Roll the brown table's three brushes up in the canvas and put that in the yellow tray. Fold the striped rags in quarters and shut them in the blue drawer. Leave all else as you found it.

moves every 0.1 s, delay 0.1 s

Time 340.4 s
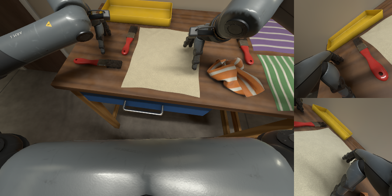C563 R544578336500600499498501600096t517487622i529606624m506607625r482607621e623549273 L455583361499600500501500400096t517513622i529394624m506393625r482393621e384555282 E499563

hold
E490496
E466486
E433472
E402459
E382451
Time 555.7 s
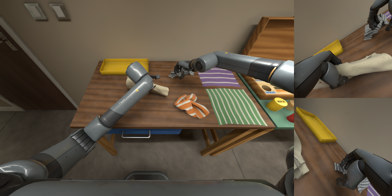C552 R554621394494598517468482593036t517520624i526573625m506573624r485573621e607549292 L497623371511599501506501400005t516468623i524444625m506449624r487449620e439610282 E500552

L500494500500499496500m500503499r500501500
L500496500500499498500
hold
Li499511497r500501499
L500499500
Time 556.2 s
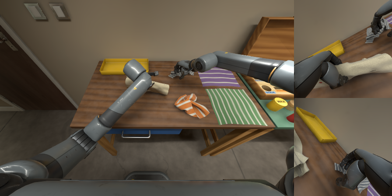C552 R554621394494598517468482593036t517520624i526573625m506573624r485573621e607549292 L497621371515599501508500400005t516468623i524444625m506450624r487449621e439610282 E500552

Li499512496m500503498r500501500
Lt502485496m500504498
hold
hold
hold
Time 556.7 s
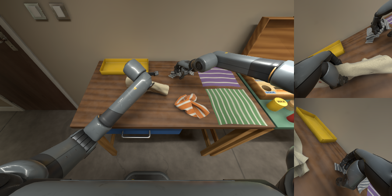C552 R554621394494598517468482593036t517520624i526573625m506573624r485573621e607549292 L497621371515599501508500400005t516468623i524444625m506450624r487450620e439610282 E500552

Li499512496r500501500
hold
hold
hold
Lr500501499
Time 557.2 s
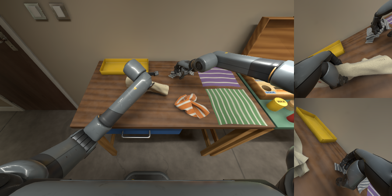C552 R554621394494598517468482593036t517520624i526573625m506573624r485573621e607549292 L497621371515599501508500400005t516468623i524444625m506450624r487451620e439610282 E500552

hold
L500500498r500501500
L499501496
L499503493500501500500
L499505491
L499507490
L498508489500501500500
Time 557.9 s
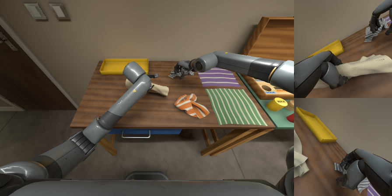C552 R554621394494598517468482593036t517520624i526573625m506573624r485573621e607549292 L497623368515599501507500400005t516468623i524444626m506450624r487451620e438612279 E500552

L499508489e492504492
L499508490500501500500
L499508491
L499509491500501500500
L499508491
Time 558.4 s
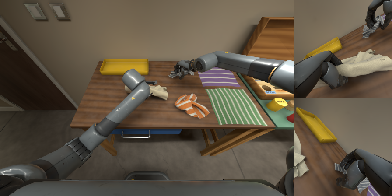C552 R554621394494598517468482593036t517520624i526573625m506573624r485573621e607549292 L496628363515599501505500400005t516468623i524444626m506450624r487451620e435615274 E500552

L499506493
L499503496
hold
L500500500
hold
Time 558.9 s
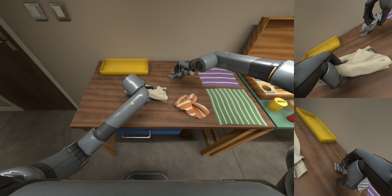C552 R554621394494598517468482593036t517520624i526573625m506573624r485573621e607549292 L496631360515599501505501400005t516468623i524444626m506450624r487451620e434615272 E500552

hold
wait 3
L500497502500501498500
L499494504500501497500
L498493506500501495500
L499493509500502495500
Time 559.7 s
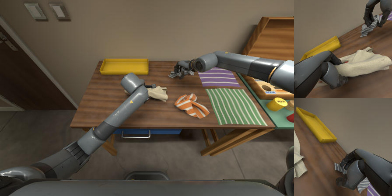C552 R554621394494598517468482593036t517520624i526573625m506573624r485573621e607549293 L496629362518598501504500400005t516468623i524444626m506450624r487451620e434615273 E500552

L499496512500502497500
L499498513
L499499514501501499500
L500500513501502499500
L500501510500502501500
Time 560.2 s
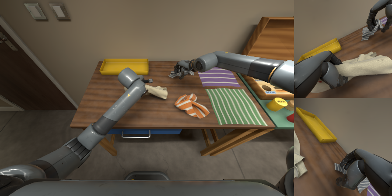C552 R554621394494598517468482593036t517520624i526573625m506573624r485573621e607549292 L495628368522597501501501400005t516468623i524444626m506450624r487451620e434613277 E500552

L500501506500501502500
L501504503500500503500
L501506502500500504500
L500507501500500504500
L500505501
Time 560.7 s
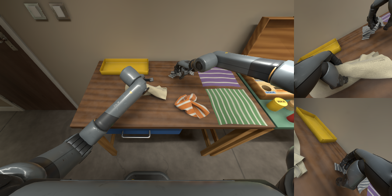C552 R554621394494598517468482593036t517520624i526573625m506573624r485573621e607549293 L496630371517599500499500400005t516468623i524444626m506450624r487451620e435612279 E500552

L500503500500500501500
hold
hold
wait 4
L500500500500500501500t502489497i499507497m500499499r500496501
L500500500500500502500t501505500i501490500m500488501r498481503
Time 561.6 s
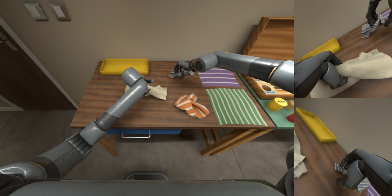C552 R554621394494598517468482593036t517520624i526573625m506573624r485573621e607549293 L496632372515599500499500400005t516468623i524444625m506449624r487451620e435612279 E500552

L500501500500500502500t501522501i503473501m500470502r497466501
L500501500500500502500t501527501i503471500m500467501r497472500
L500501500500500503500t501525500i502479499m500476499r499485499
L500500500500500503500t501513499m500488498r499490499
L501501500500500502500t500503499m500496499
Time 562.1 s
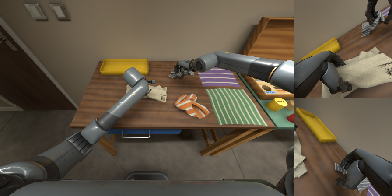C552 R554621394494598517468482593036t517520624i526573625m506573624r485573621e607549293 L495632372511599500499500400065t517495624i527414625m506414625r484418622e436611280 E500552

L501502500500500502500t500498500
L500502500500500502500
L500501500500500502500
L500501500500500503500t500498500
L500501500t499497500
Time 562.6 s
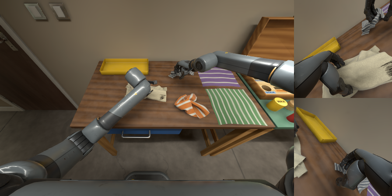C552 R554621394494598517468482593036t517520624i526573625m506573624r485573621e607549293 L496633372507600500499500400068t517496623i527412625m506412624r484412621e437611281 E500552

hold
L500501501
hold
hold
hold
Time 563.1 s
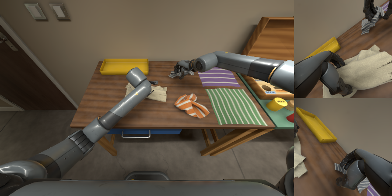C552 R554621394494598517468482593036t517520624i526573625m506573624r485573621e607549293 L496633372505600500499500400066t516495623i527412625m506412624r484412621e437610282 E500552

hold
Lt501498501
hold
hold
hold
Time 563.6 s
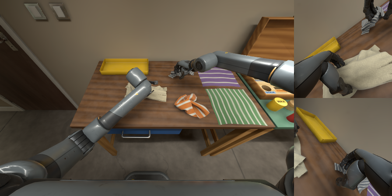C552 R554621394494598517468482593036t517520624i526573625m506573624r485573621e607549293 L496633372506600500499500400066t517494624i527412625m506412624r484412621e437610282 E500552

hold
Li500501500m500501500r500504499
Lt500495500i500503500m500502500r500505499
Lt500492500i500505500m500503500
Lr500503500
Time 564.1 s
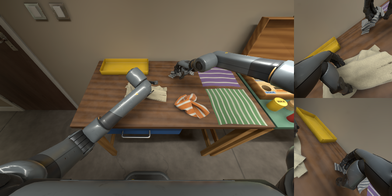C552 R554621394494598517468482593036t517520624i526573625m506573624r485573621e607549293 L496633372506600500499500400062t517492624i527414625m506413624r484416621e437610281 E500552

Li500503500m500503500r500504500
Lt500498500i500502500m500503500r500505500
Lm500503500r500504500
Lr500503500
Lt500500499m500502500r500502500
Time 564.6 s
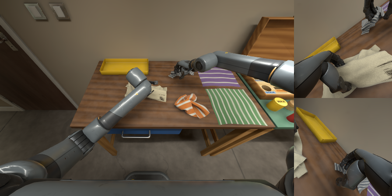C552 R554621394494598517468482593036t517520624i526573625m506573624r485573621e607549293 L496633372506600500499500400054t517488624i527418625m506417625r485421621e437610281 E500552

Lr500502500
Li500501500r500502500
Lm500501500r500502500
Li500501500
L500497499500500501500i500501500m500501500r500501500
L500493499m500501500r500501500
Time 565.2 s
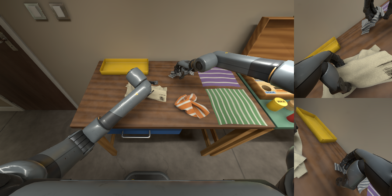C552 R554621394494598517468482593036t517520624i526573625m506573624r485573621e607549293 L496633372505600500499500400053t517488623i527419625m506419625r485425621e437610282 E500552

L500488500500500501500t500499500m500501500
L500485500500500502500i500501500r500501500
L500484500500500503500m500501500
L500484500t500502500i500497500m500497500r499491500
L499485500500500502500t500507500i501492500m500492500r499488501
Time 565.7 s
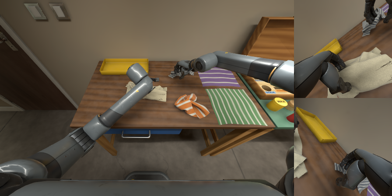C552 R554621394494598517468482593036t517520624i526573625m506573624r485573621e607549293 L495625372502600500499500400052t517488623i527420625m506420625r485424621e438608285 E500552

L497487501m500492500r499488500
L490487506500500501500
L481487513
L474489517
L471492520e486491507
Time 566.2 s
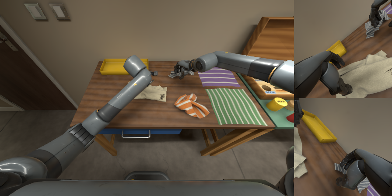C552 R554621394494598517468482593036t517520624i526573625m506573624r485573621e607549293 L489619376500600500499500400066t517494623i527413625m506412625r484412621e435605288 E500552

L473494521
L475496520
L476497520
L477497521
L480498519
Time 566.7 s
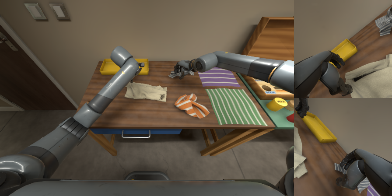C552 R554621394494598517468482593036t517520624i526573625m506573624r485573621e607549293 L475616387500600500499500400066t517494623i527412625m506412625r484412621e431600292 E500552

L486499514
L492500508
hold
hold
hold
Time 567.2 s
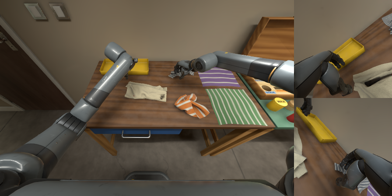C552 R554621394494598517468482593036t517520624i526573625m506573624r485573621e607549293 L470616393500600500499500400066t517494623i527412625m506412625r484412621e430598294 E500552

R499500499499500500500t500501500i500498500 Lt500497500m500501500r500501500
R495500497499501500500t500506500i499494500m500495500r500496500 L500504499500502500500t500492500i500505500m500506500r501506500
R489499494498503500500 L501508497500503500500t500487500i499511500m500512500r501512500
R483500489497505499500t500505500i500495500m500495500r500496500 L502511496500504500500t500488500i499511500m500512500r501512500
R480500487496507499500t500502500m500499500r500495500 L502513496500505500500t500501500m500503500r501506500
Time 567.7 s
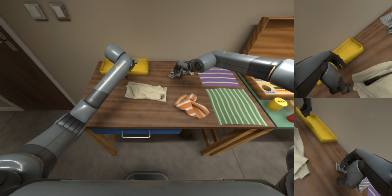C552 R551621392495599514471485594027t517525624i525567625m506569624r485570621e606546294 L470618392500600500496500400048t517485623i527420625m506421625r484420621e429600292 E500552

R479500487496507499500t501508498i500494498m500498499 L502513496500506500500t500497500i500501500m500501500r500505500
R479500487496507499500t500501500i500499500m500499500 L502513497500506500500t500501500i500503500m500502500r500502500
R481501486496508499500t500505499i500497499m500498500 L502513497500506500500t500496500i500504500m500505500r500502500
R481502486496508499500t499498501i500502501 L502511497500506500500t500499500i500502500m500501500r500501500
R480503486497507499500i500502500 L501510498500506500500t500492499i500504499m500502499
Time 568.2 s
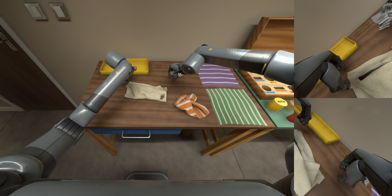C552 R540622384498600508484492598018t517531623i525563624m506566624r486566621e601543298 L472625390499600500485500401039t517482623i526427625m506426625r485426621e428602289 E500552

R480504486497507499500 L500510499500506499500t500499500i500501500m500501500
R480508485496508499500t500499500i500501500 L500509499t500498500i500502500
R481512486497507500500 L500508500500501500500t501494499i500504499m500503500
R487514490498506500500 L501507500t500500501i500499500m500501500
R493514494498505500500 L501506500
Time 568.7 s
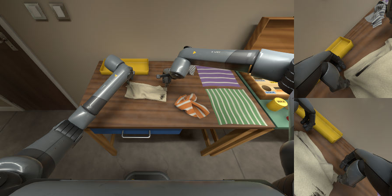C552 R530626377500600502498498600021t517528624i525565625m506566624r486565621e596544302 L472630390500600500478500402030t517476623i526431624m506428624r485427621e427603288 E500552

R498513497 L501506500m500499500
R500512499 L500505500
R500509500 L499504500
R500506500
R500503500 L500501499t500500499
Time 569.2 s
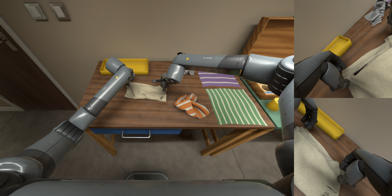C552 R529632376500600501501499600021t517528624i525565625m506566624r486565621e594547303 L472633390500600500478500402035t517479624i526428625m506428624r485427621e427603288 E500552

hold
hold
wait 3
R501500500
R502500500
hold
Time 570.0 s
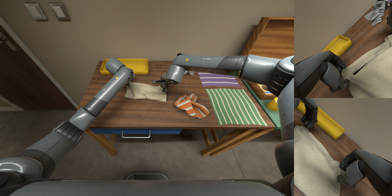C552 R529633376500600501501499600021t517528624i525565625m506566624r486565621e594547303 L472633389500600500478500402035t517479623i526428625m506428624r485427621e427603287 E500552

hold
hold
R500501500 L500502500
R500503500 L500504500
R500506499 L500505500
R500507499 L500506500
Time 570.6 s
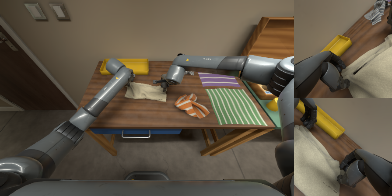C552 R529634376500600501501499600021t517528624i525565625m506566624r486565621e594548303 L472634390500600500478500402035t517479623i526428625m506428624r485427621e427604287 E500552

R500507500 L500508500
R500507500 L500508500
R500506500 L500506500
R500504500 L500503500
L500503499
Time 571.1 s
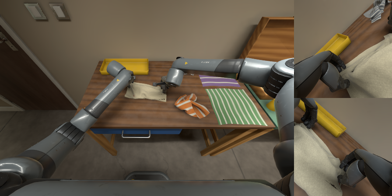C552 R529637376500600501501499600021t517528624i525565625m506566624r486565621e593550304 L472638390500600500478500402035t517479623i526428625m506428624r485427621e428604287 E500552

L500503500t500501501
hold
Rm500500501
Rt501499500
L499503499
R500502498499499499500 L499503496500499500500
R499502495499498500500 L498503492500498500500t501502500
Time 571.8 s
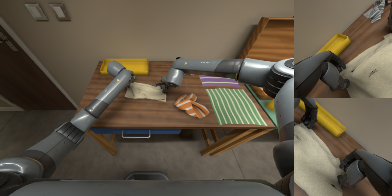C552 R529637376500600501501499600021t517528623i525565625m506565625r486565621e593550304 L472637390500600500478500402034t517478624i526427625m506428624r485427621e428605287 E500552

R499502492500498500500 L497503487500497500500
R499502490500497500500 L497503483500497500500
R499502490499496500500t500499501 L497503482500496500500t500504500
R498502490499496500500 L497502483500496500500
R498502489500496500500m500501500 L497503483500496500500e492506487
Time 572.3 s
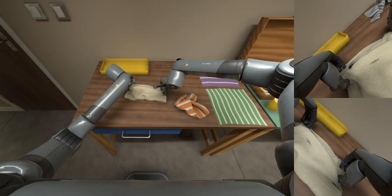C552 R529637371500600500494500600020t517529624i525566625m506565625r486565621e596549302 L471638381500600501485501401034t517478623i526427625m506428624r485427621e425609280 E500552

R499502489500496500500t499498500 L496503482500496500500t500503501e492506486
R499502489499497500500 L496503482499497500500
R498502489499497500500 L497503482499497500500
R498502490500496500500 L497503482500496500500t499504501
R499502490500496500500t500497500 L497503482500496500500
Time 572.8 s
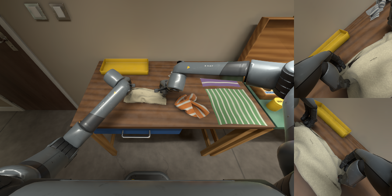C552 R528637366500600500489500599021t517528623i525566625m506566625r486565621e598548301 L469638373500600501491501400034t517478624i526427625m506428624r485427621e422612273 E500552

R499502489499496500500 L497503482499497500500
R498502489499496500500t500497501 L497503483499497501500t499504500
R499502492 L497503486500497501500
R500502495500498500500t500499501 L498503490500498500500
R500502497
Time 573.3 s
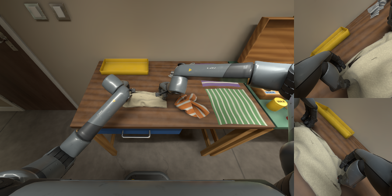C552 R527637362500600500483500598022t517527624i525566625m506566624r486565621e600547299 L468638365500600501496501400035t517479624i526427625m506428624r485427621e421615267 E500552

Rm500499500 L499503498
hold
Rt500498500
Rt500496500i500502500m500502500r500503500 Lt500506500i500497500m500497500r500497500
R500502500500501500500t500489500i501508500m500509501r499508500 L500503501t500513500i501492500m500491500r499492500
R500502502500502500500t500481499i501513500m500517500r499513500 L500503502t500520499i501487500m500486500r499487500
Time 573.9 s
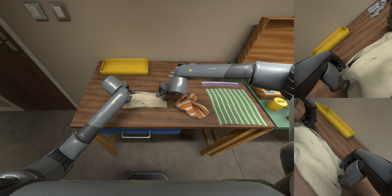C552 R527637361500600500482499598026t517526624i525568625m506568624r485569621e600547299 L468638364500600501497501400042t517483623i526424625m506424624r485424621e421615267 E500552

R500502503499502500500t500475498i502516500m500523499r499515500 L500502503t500526498i502482500m500483500r499485500
R500502503499503500500t500472497i502517500m500525498r498517500 L500502503t500529496i502479499m500480500r499484500
R500501503t500470496i502517500m500521498r499516500 L500502503t500522496i502478498m500476499r498483500
R500500503501502499500t501473495i502516500m500520498r499516500 L500502503t500510498m500476498r499487500
R500500504501502500500t501486498i501514500m500513501r498518500 L500502503t500499501i500495499m500481497
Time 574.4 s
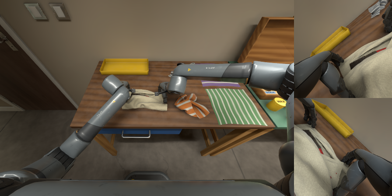C552 R527638363500600500487500599096t517481619i528598625m506605623r483597621e599548300 L468638366500600501497501400096t517517620i529393623m506389623r482397621e421614267 E500552

R500500504500502500500t500500501m500505501 L500501504m500489498r500495500
R500500503500503500500t500507503i501506499m500500502r499506500 L500500504t500496502m500497500
R500500503500503500500r500501500 L500500503m500507502
R500500503500502500500 L500500503m500510502
R500500503500502500500m500499500 L500500503m500509502
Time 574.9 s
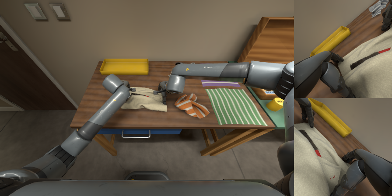C552 R527638365500600500491500600096t517487622i529606623m506608625r482607621e598548301 L468638368500600501497501400096t517513622i529394623m506389624r482393621e422614269 E500552

R501500503500502500500 L500500503m500506501
R501500503500502500500 L500501503m500505501
R500500504500502500500 L500501503m500504501
R500500504500503500500 L500501503m500503501
R500500503 L500501503
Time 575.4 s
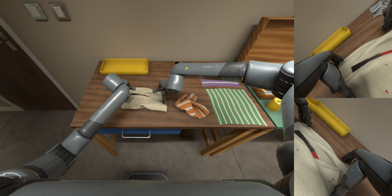C552 R527638366500600500496500600096t517487622i529606623m506607625r482607621e596549302 L468638369500600501497501400096t517513622i529394623m506394625r482393621e422613270 E500552

R501500503500502500500 L500501503
R501500503500502500500 L500502503
R501500504500503500500 L500502503m500499500
R501500504 L500502503
R501500503500502500500 L500502503m500498500
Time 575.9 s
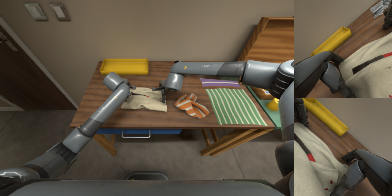C552 R528638368500600500500500600096t517487622i529606623m506607625r482607621e596549302 L468638371500600501497501400096t517513622i529394623m506395625r482393621e423613271 E500552

R501500503500502500500 L500501503
R501500504500502500500 L500501503m500498500
R501501503500503500500 L499501503
R500501503500503500500
R501500503500502500500
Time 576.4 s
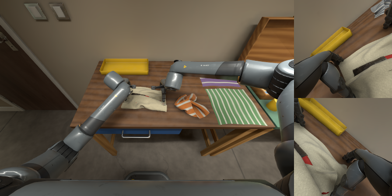C552 R528638370500600500504500600096t517487622i529606623m506607625r482607621e595550303 L468638372500600501497501400096t517513622i529394623m506393625r482393621e423613272 E500552

R501500504500502500500 Lm500499500
R502500504500502500500
R501500502500502500500 L500501501m500499500
hold
R500500501
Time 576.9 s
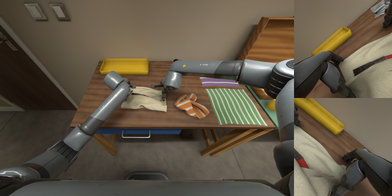C552 R529638371500600500508500600096t517487622i529606623m506607625r482607621e594550303 L468638372500600501497501400096t517513622i529394623m506393625r482393621e423613273 E500552

Lm500499500
hold
hold
hold
hold
hold
hold
hold
hold
hold
hold
hold
hold
hold
L500501500
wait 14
Lm500500501
hold
hold
hold
hold
hold
Lm500500499
hold
hold
hold
hold
hold
hold
Lm500500501
hold
hold
hold
hold
hold
hold
hold
hold
hold
hold
hold
hold
Lm500500499
hold
hold
hold
R500491500 L500493500
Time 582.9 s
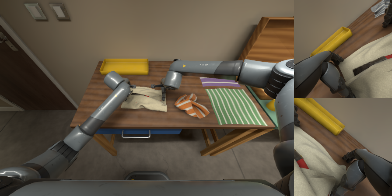C552 R529638371500600500508500600096t517487622i529606623m506607625r482607621e594550303 L468638372500600501497501400096t517513622i529394623m506393624r482393621e423613272 E500552

R500482500 L500484500m500500501
R500478500 L500480500
R500479499 L500481499
R500487499 L500488500
hold
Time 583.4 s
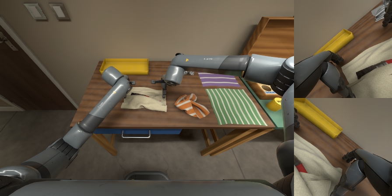C552 R529629371500600500508500600096t517487622i529606623m506607625r482607621e596545302 L468630372500600501497501400096t517513622i529394623m506393625r482393621e423611275 E500552

hold
hold
R500500500
hold
hold
R500499499t499503501i499493501m500497500r500497500 L502498498501499500500t500491502i499508502m500504500r500503500
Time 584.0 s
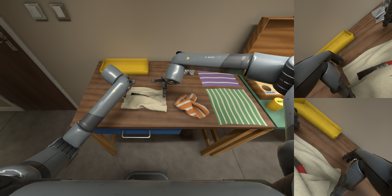C552 R529628371500600500508500600096t517487622i529606623m506607625r482607621e596545302 L468630372500600501497501400096t517513622i529394623m506393625r482393621e423611275 E500552

R501497497t499509502i499487501m500491500r501491500 L505496495503499500500t500485502i499513502m500509500r501509500
R502495496t500511502i499486501m500488500r501489500 L508495493504500500500t500484501i499515501m500512500r501511500
R502495495500499500500t500511501i499488500m500488500r501489500 L509494492505500500500t500489500i499510500m500512500r501511500
R501495494t500512500i499488500m500488500r501489500 L508496491506499500500t500490500i499509500m500512500r501511500
R501495495500499500500t500510500i499490500m500488500r501489500 L508499491506499500500t500494500i499510500m500512500r501511500
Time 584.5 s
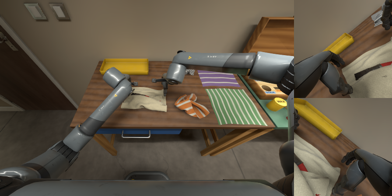C552 R530626369500600500507500600071t517502624i527586625m506591625r483591621e598544301 L472627369500600509498509400067t517493624i527412625m506409625r483409621e423613271 E500552

R501495495t500510500i500495500m500489500r501489500 L508500490505499500500t500494500m500511500r501511500
R502495494500499500500t500504500i500497500m500495500r500495500 L508502490505499500500t500496500i500503500m500505500r500505500
R502495494t500503500m500497500r500496500 L508505490506500500500t500499500i500501500m500500499r500504500
R501495495500499500500t500503500 L507508490506500500500t500492499i500505499m500502499
R502494495 L504509493504500500500t500501500i500501500m500501500
